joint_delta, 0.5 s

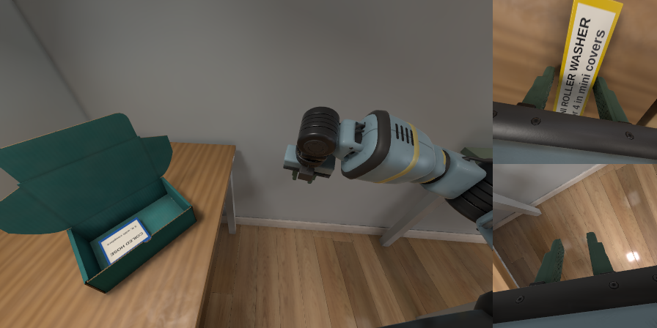R joints 102 42 -72 113 62 -103 91, 526 -223 952, 31 -18 -93, -46 -89 2, 32. L joints 72 121 -121 70 -27 46 -7, -63 785 834, -1 -1 -100, -98 18 1, 53. Torso joints 414. Base. Head -8 42. Camera 193 -12 1327, 74 -10 -67, -14 -99 0

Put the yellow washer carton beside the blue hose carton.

L509493488495503495497492 B500500500 E499500
